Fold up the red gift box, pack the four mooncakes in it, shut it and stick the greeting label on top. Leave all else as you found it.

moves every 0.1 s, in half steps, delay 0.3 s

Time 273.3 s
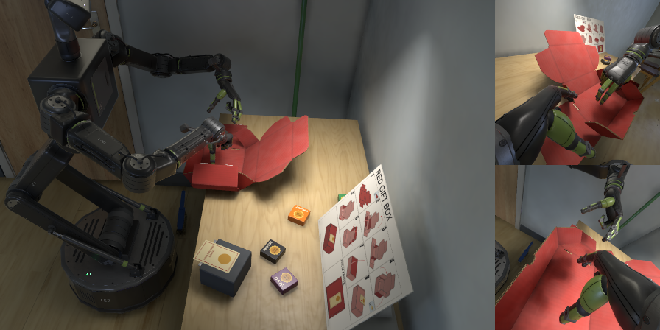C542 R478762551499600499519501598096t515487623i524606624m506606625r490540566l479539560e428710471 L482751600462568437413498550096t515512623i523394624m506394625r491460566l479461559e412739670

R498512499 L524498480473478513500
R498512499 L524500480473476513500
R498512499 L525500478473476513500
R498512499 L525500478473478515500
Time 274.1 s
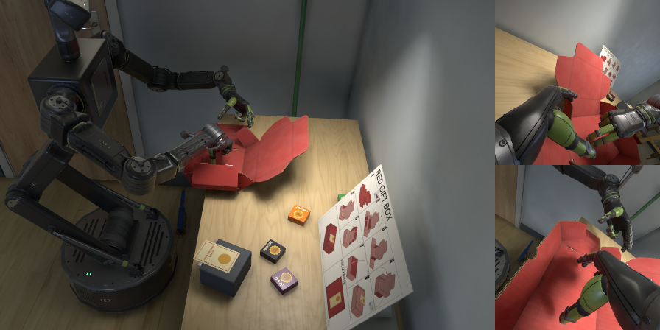C542 R478768551500600499519501598096t515487623i524606624m506606625r490540566l479539560e428713472 L495750590478527406402492520096t515512623i523394624m506394625r491460566l479461559e409750659

R496520499 L499502466495494503500
R496522499 L493500465
R498520499 L486500467500500500500
R497526497 L482502474
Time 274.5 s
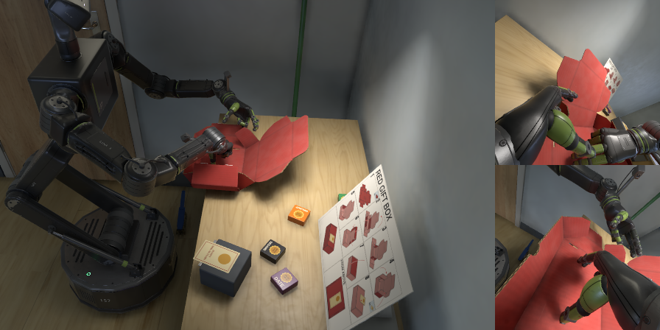C542 R478772551499600499519501598096t515487623i524606624m506606625r490540566l479539560e427715472 L499750584488511401401486510096t515512623i523394624m506394625r491460566l479461559e407754653

R497526497m500502501 L473504484
R497526497t501501501 L462506496
Rm499503502 L455506504
L453506505
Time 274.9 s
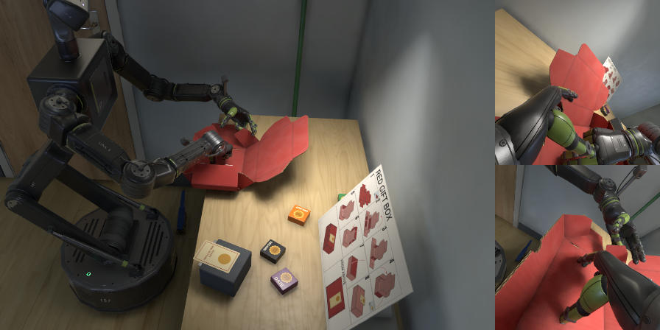C542 R478774552501600502519498598096t515487622i524606624m507605624r490540566l479539560e426717472 L496750577489511401401486509096t515512623i523394624m506394625r491460566l479461559e405756651

L453510504499500504500
Rm499504502 L457516505498500506500m498501500
Rt500502500m498505502 L465520505
L476522506500500500500m497500500
